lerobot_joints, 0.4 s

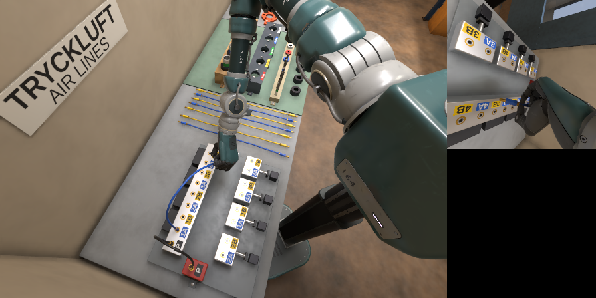R joints -19 99 -45 129 -68 -4 52, 277 -269 153, 62 -6 -79, -20 95 -23, 0, tips 18 37 106, 19 52 108, 7 45 65, -10 43 58, -21 41 53. Torso joints 909. Base. Camera 366 25 821, -18 -45 -88, -94 35 2
{"j1.pos": -19.5, "j2.pos": 98.9, "j3.pos": -45.2, "j4.pos": 129.1, "j5.pos": -68.0, "j6.pos": -4.4, "j7.pos": 52.4, "grip.pos": 0, "thumb_x.pos": 18.1, "thumb_y.pos": 37.0, "thumb_z.pos": 106.1, "index_x.pos": 19.3, "index_y.pos": 52.0, "index_z.pos": 108.1, "middle_x.pos": 6.6, "middle_y.pos": 44.7, "middle_z.pos": 64.7, "ring_x.pos": -10.2, "ring_y.pos": 42.7, "ring_z.pos": 57.9, "little_x.pos": -21.5, "little_y.pos": 41.3, "little_z.pos": 52.6, "t1.pos": 909.2, "forward.pos": 0.0, "left.pos": 0.0, "turn_left.pos": 0.0}

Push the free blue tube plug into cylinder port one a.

{"j1.pos": -24.6, "j2.pos": 92.7, "j3.pos": -47.2, "j4.pos": 132.2, "j5.pos": -68.9, "j6.pos": -19.8, "j7.pos": 46.0, "grip.pos": 0, "thumb_x.pos": 22.1, "thumb_y.pos": 63.6, "thumb_z.pos": 86.6, "index_x.pos": 25.6, "index_y.pos": 27.0, "index_z.pos": 85.6, "middle_x.pos": 6.6, "middle_y.pos": 44.6, "middle_z.pos": 63.7, "ring_x.pos": -10.3, "ring_y.pos": 42.7, "ring_z.pos": 57.0, "little_x.pos": -21.5, "little_y.pos": 41.3, "little_z.pos": 51.6, "t1.pos": 907.6, "forward.pos": 0.0, "left.pos": -0.2, "turn_left.pos": 0.0}
